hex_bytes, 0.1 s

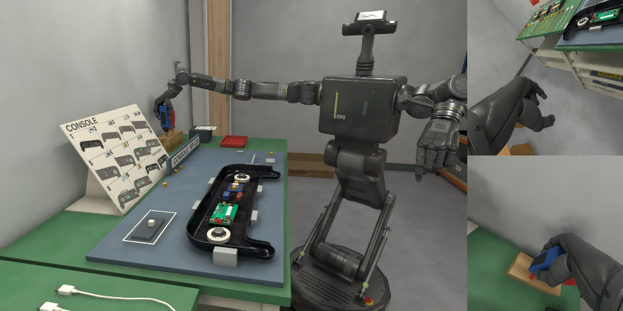R -343 259 1349, 2 100 -2, -98 2 20, 36, tips 16 19 125, 21 70 125, 4 70 125, -12 70 121, -28 83 110. L 476 261 641, 0 100 0, 67 0 74, 25, tips 15 -19 124, 15 -74 125, 7 -44 74, -10 -40 66, -21 -39 60. Base. Camera 428, 0 32 95, 100 -1 0

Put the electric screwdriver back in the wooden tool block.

800800800800800800C4180772D84081086881A7FA84180E7FA834813800800800800800800800800800BD4800800800800800800800800800800800800800800800800800800
